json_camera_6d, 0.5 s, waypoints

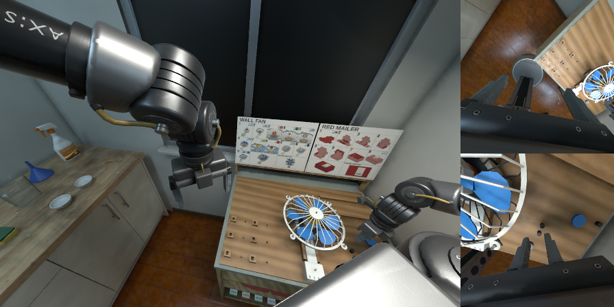R 525 334 613, 0 78 63, 92 -24 30, 28. L -67 105 400, 0 78 63, 93 -23 29, 110. Base. Head -22 39. Camera 1636, 0 -78 -63
{"right": {"position": [0.525, 0.334, 0.613], "rotation": [-0.389, -0.576, 0.719, 0.921, -0.242, 0.304], "gripper": 0.028}, "left": {"position": [-0.067, 0.105, 0.400], "rotation": [-0.371, -0.584, 0.722, 0.928, -0.234, 0.288], "gripper": 0.110}, "base": [0.000, 0.000, 0.000], "head": [-0.381, 0.680]}

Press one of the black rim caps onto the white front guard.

{"right": {"position": [0.543, 0.398, 0.652], "rotation": [-0.330, -0.594, 0.734, 0.944, -0.212, 0.253], "gripper": 0.028}, "left": {"position": [-0.066, 0.105, 0.401], "rotation": [-0.371, -0.584, 0.722, 0.929, -0.233, 0.288], "gripper": 0.110}, "base": [0.000, 0.000, -0.001], "head": [-0.381, 0.680]}
